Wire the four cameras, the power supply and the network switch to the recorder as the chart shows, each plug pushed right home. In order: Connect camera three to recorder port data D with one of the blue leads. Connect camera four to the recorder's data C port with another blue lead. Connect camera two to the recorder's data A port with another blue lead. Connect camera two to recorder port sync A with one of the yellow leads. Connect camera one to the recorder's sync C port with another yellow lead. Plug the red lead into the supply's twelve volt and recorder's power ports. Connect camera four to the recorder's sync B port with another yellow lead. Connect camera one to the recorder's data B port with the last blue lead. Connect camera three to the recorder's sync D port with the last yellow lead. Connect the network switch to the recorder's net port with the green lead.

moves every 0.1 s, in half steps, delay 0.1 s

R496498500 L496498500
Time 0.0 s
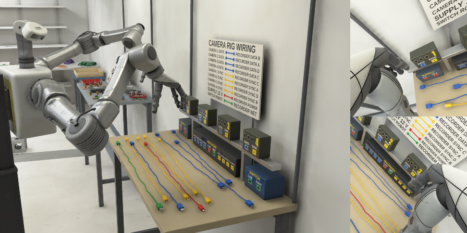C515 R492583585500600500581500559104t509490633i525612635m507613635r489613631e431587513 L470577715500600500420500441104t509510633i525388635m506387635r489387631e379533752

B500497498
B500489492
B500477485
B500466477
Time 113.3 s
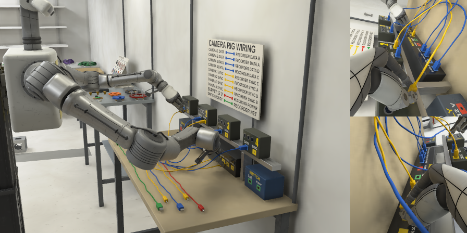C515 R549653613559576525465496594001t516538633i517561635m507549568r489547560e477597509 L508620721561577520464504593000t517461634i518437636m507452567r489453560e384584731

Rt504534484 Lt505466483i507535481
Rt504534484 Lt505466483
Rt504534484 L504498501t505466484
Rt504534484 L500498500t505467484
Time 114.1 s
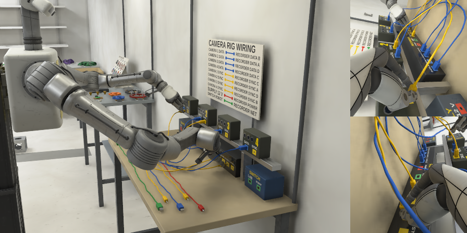C515 R549653613559576525465496594001t516538633i517561635m507549568r489547560e477597509 L508621721561577520464504593000t517460633i517437635m507452567r489453560e383584731

Rt504534484 Lt502486495i503517493
Rt504534484
Rt504534484 Lt502485495i500518493
Rt504534484 Lt503484495m500500501r500500501
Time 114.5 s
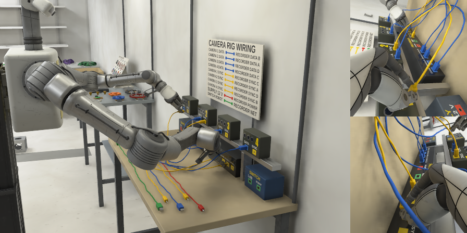C515 R550653613560576525465496594001t516538633i517561635m507549568r489547560e477597509 L506620720561576520464504593001t517461634i518437635m507451567r489453559e382584731

Rt504534484
Rt504534484 L499498497500498500500
Rt504534484 L501500498
Rt504534484 L503500499502498501500
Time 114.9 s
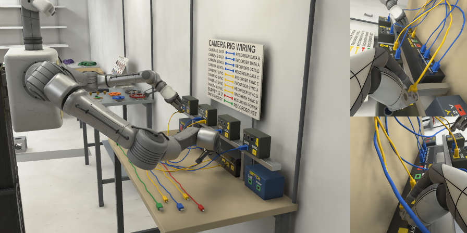C515 R549653613560576525465496594001t516538633i517561635m507549568r489547560e477597509 L507621720561577521463504593001t517462634i517437635m507451567r489453560e382584731

Rt504534484 L507498498
Rt504534484 L509498499500498500500
Rt504534484 L508498501
Rt504534484 L506498500
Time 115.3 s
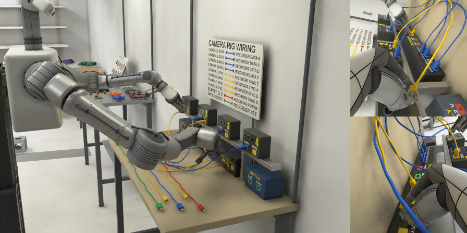C515 R550653613560576525465496594001t516538633i517561635m507549568r489547560e477597509 L508621721560577522462503593001t517462634i517437635m507451567r489453560e383584731

Rt504534484 L506498502
Rt504534484 Lt504480493i504520492
Rt504534484 Lt504476491i505524490
Rt504534484 Lt504473488i504527487
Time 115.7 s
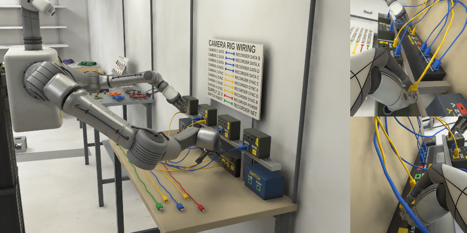C515 R549653613560576525465496594001t516538633i517561635m507549568r489547560e477597509 L509621721560577522462503593001t517461634i518437635m507451567r489453560e384584730

Rt504534484 Lt505470486i507531485
Rt504534484 Lt505465483i507535481
R503498499t504534484 L502498501t505466483
R506498500t504534484 L506498502t505466483
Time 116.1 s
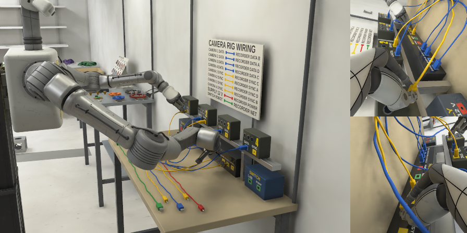C515 R549653613560576525465496594001t516538633i517561635m507549568r489547560e477597509 L509621721560577522462503593000t517460634i517437635m507451567r489453560e384584730

R509498504t504534484 L509498504t505466483i507535481
R514500503t504534484 L513500505t505466483
R518502505t504534484 L515502506t505466483
R521502506t504534484 L517502506t505466483
